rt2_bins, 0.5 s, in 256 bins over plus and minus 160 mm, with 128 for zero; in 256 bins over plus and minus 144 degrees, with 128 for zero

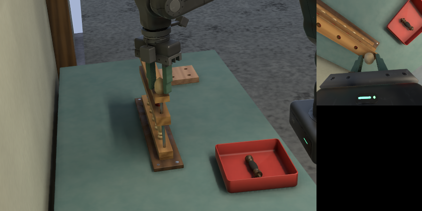R 587 169 212, 0 0 -100, -71 70 0, 39. Base. Camera 620 1335 736, -2 -90 -44, -100 5 -6

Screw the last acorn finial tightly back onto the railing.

0 128 128 128 128 128 185 166 128 128 128
